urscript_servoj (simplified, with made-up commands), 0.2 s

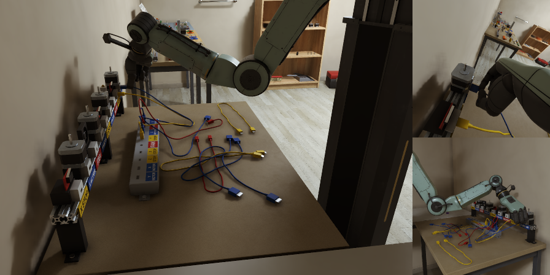R joints 36 23 94 -31 -90 71, 528 -448 101, 26 -10 -96, -33 -94 1, 0, tips 20 45 129, 25 62 131, 8 53 85, -14 49 75. Torso joints 642. Base. Camera 678 674 434, -32 -84 -43, -93 36 -1
servoj([0.6327, 0.3931, 1.6436, -0.5459, -1.5654, 1.2316])
rq_move(255)
set_thumb([0.020, 0.045, 0.129])
set_index([0.025, 0.062, 0.131])
set_middle([0.008, 0.053, 0.085])
set_ring([-0.014, 0.049, 0.075])
set_torso([0.642])
set_base([0.000, 0.000, 0.0000])

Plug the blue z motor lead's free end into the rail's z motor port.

servoj([0.6284, 0.4041, 1.6305, -0.5469, -1.5619, 1.2343])
set_thumb([0.023, 0.054, 0.124])
set_index([0.027, 0.053, 0.125])
set_middle([0.008, 0.053, 0.084])
set_ring([-0.014, 0.050, 0.075])
set_base([0.000, 0.000, 0.0006])
